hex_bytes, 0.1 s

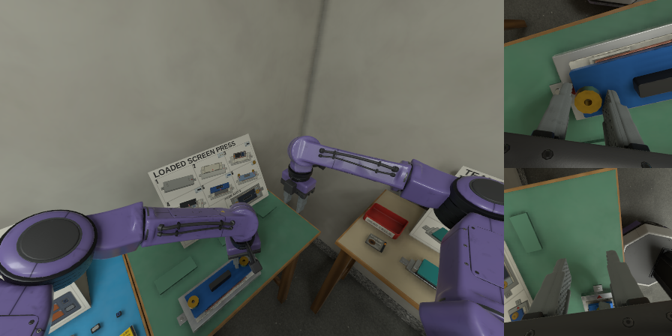R 140 494 439, 1 100 0, 64 0 -77, 44. L -26 617 307, 0 100 0, -97 0 -23, 38. Base. Camera 669, 0 62 79, 100 0 0

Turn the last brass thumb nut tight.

80080080080080080089480080080080380258298B800800800
